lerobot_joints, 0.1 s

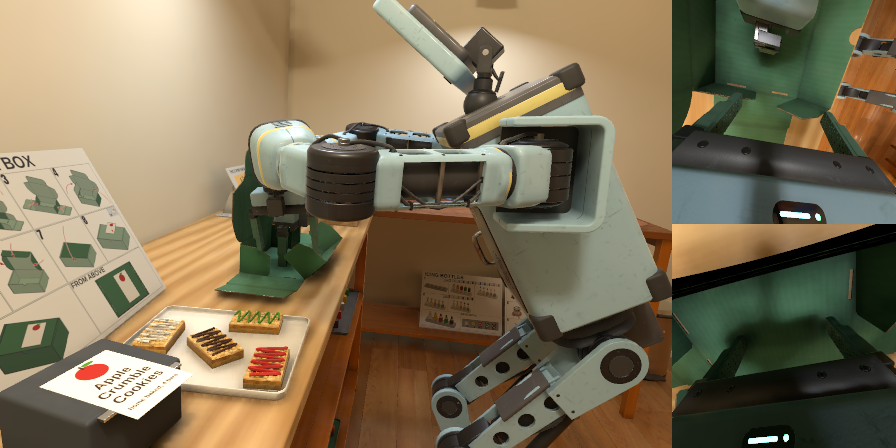R joints 125 10 -105 81 -83 76 -110, 539 -14 14, 0 0 -100, -1 -100 0, 109. L joints 117 34 -83 96 99 -90 -29, 509 123 82, -13 -18 -98, -99 3 12, 110. Torso joints 361. Base. Camera 287 994 326, 13 -97 -22, -99 -15 5
{"right_j1.pos": 125.0, "right_j2.pos": 10.2, "right_j3.pos": -105.5, "right_j4.pos": 80.7, "right_j5.pos": -83.1, "right_j6.pos": 76.3, "right_j7.pos": -110.3, "right_grip.pos": 100, "left_j1.pos": 116.7, "left_j2.pos": 34.1, "left_j3.pos": -82.9, "left_j4.pos": 95.7, "left_j5.pos": 98.9, "left_j6.pos": -89.9, "left_j7.pos": -29.2, "left_grip.pos": 100, "t1.pos": 360.6, "forward.pos": 0.0, "left.pos": 0.0, "turn_left.pos": 0.0}

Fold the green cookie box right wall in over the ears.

{"right_j1.pos": 124.3, "right_j2.pos": 9.8, "right_j3.pos": -106.0, "right_j4.pos": 80.1, "right_j5.pos": -83.4, "right_j6.pos": 76.2, "right_j7.pos": -110.3, "right_grip.pos": 100, "left_j1.pos": 116.8, "left_j2.pos": 33.8, "left_j3.pos": -82.9, "left_j4.pos": 94.9, "left_j5.pos": 98.9, "left_j6.pos": -90.1, "left_j7.pos": -29.6, "left_grip.pos": 100, "t1.pos": 360.2, "forward.pos": 0.0, "left.pos": 0.0, "turn_left.pos": 0.0}
